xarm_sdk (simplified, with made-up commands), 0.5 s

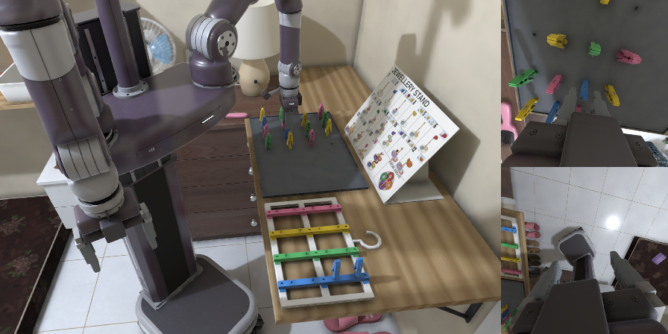R 280 -269 272, 1 0 -100, -34 -94 0, 94. L 68 513 79, 0 0 -100, 75 -66 0, 30. Base. Camera 743 -407 802, -53 56 -63, 74 67 -3
right.set_servo_cartesian([279.7, -269.5, 271.6, -179.9, -0.4, -19.8])
right.set_gripper_position(850)
left.set_servo_cartesian([67.7, 513.1, 79.1, -179.9, 0.1, 49.0])
left.set_gripper_position(273)
base.move(0.0, 0.0, 0.0)

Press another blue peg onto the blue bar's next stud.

right.set_servo_cartesian([279.8, -269.2, 271.6, -179.9, -0.3, -19.8])
left.set_servo_cartesian([67.6, 513.3, 63.2, -179.7, 0.0, 49.6])
